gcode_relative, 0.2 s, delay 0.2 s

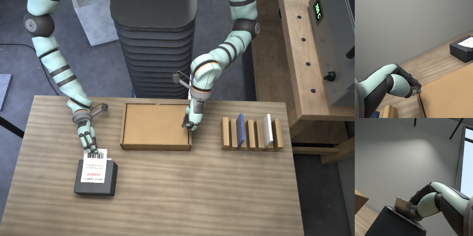R 584 -169 102, 79 42 -44, 49 -1 87, 0, tips 13 35 103, 17 43 105, 3 44 105. L 497 128 152, 6 -33 -94, -98 -19 0, 0, tips 12 -35 105, 18 -42 106, 3 -42 105. Camera 822 108 977, -39 -1 -92, -4 100 1

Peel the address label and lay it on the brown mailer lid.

T1 G91 G1 X-8.3 Y10.0 Z27.9 A1.4 B-1.1 C-0.7 S0.0
T2 G91 G1 X0.0 Y0.0 Z0.0 A0.0 B0.0 C0.0 S0.1
